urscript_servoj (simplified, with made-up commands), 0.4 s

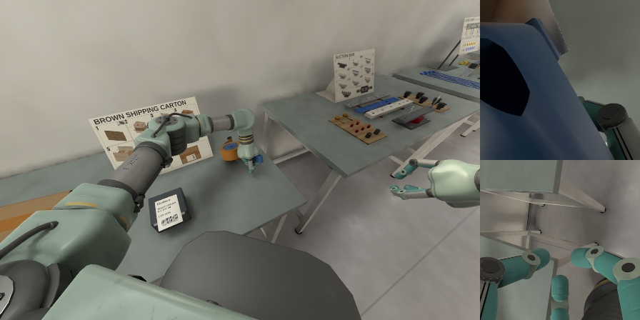R joints 82 80 -67 133 103 -89 -114, 453 -335 246, 56 15 -82, -79 -21 -58, 24, tips 0 -20 147, 18 10 146, -17 10 146. L joints 83 17 -98 59 135 -95 -152, 569 86 41, -22 -21 -95, 77 -63 -4, 26, tips 0 -1 137, -35 22 84, 17 11 89. Torso joints 315. Base. Head 14 45. Camera 105 18 592, 68 17 -71, 25 -97 0
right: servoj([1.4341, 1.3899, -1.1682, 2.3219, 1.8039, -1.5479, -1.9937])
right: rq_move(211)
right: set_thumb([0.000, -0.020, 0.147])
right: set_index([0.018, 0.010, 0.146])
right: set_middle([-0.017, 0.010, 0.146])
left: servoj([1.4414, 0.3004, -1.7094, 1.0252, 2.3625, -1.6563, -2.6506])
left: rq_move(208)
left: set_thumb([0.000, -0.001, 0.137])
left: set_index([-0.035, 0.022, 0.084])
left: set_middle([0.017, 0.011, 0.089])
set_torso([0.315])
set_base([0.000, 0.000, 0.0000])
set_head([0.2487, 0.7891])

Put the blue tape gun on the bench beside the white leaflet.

right: rq_move(212)
right: set_thumb([0.000, -0.019, 0.146])
right: set_index([0.017, 0.011, 0.146])
right: set_middle([-0.017, 0.011, 0.147])
left: servoj([1.4436, 0.2981, -1.7114, 1.0221, 2.3650, -1.6602, -2.6490])
left: rq_move(162)
left: set_thumb([0.000, 0.058, 0.152])
left: set_index([-0.011, 0.015, 0.112])
left: set_middle([0.005, -0.001, 0.131])
set_base([0.000, 0.000, 0.0001])
